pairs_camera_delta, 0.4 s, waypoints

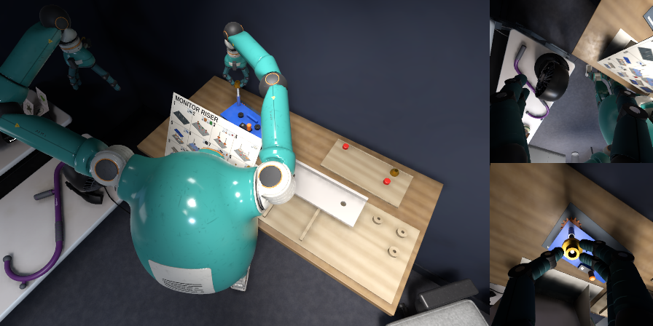R -34 -354 1228, 3 54 84, 100 5 -8, 22, tips 0 -20 145, 12 20 146, -12 19 146. L -515 -270 971, 3 54 84, 99 10 -11, 126, tips 0 75 145, 12 -74 147, -12 -74 147. Base. Camera 1876, -3 -54 -84

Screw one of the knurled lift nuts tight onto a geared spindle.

R: position x=+1 y=+2 z=+1 rotation rx=-1.8 ry=-28.1 rz=-43.7 grip=-15 thumb thumb_x=+0 thumb_y=+4 thumb_z=-1 index index_x=+0 index_y=-4 index_z=+0 middle middle_x=+0 middle_y=-2 middle_z=+0 | L: position x=+0 y=+0 z=+1 | base forward=+0 left=+0 turn_left=+0.0
